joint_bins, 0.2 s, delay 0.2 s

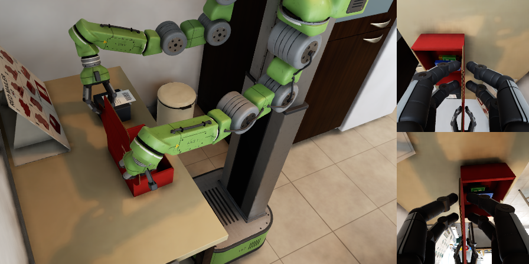R joints 3 3 69 36 84 -140 -119, 556 -108 181, -2 47 -88, -100 0 3, 12, tips 19 -15 146, 18 13 147, -18 15 146, -18 -15 146. L joints 12 5 72 29 87 -145 -125, 552 183 182, -3 -47 -88, 100 -2 -3, 8, tips 18 13 147, 18 -12 147, -18 -13 147, -18 13 147. Torso joints 781. Base. Camera 814 858 1062, -40 -59 -70, -87 47 11

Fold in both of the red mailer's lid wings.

128 128 128 128 128 128 128 0 128 128 128 128 126 128 128 126 128 128 130 128 128 128 128 128 128 128 128 0 128 126 128 128 130 127 128 130 127 128 127 128 128 128 128 128
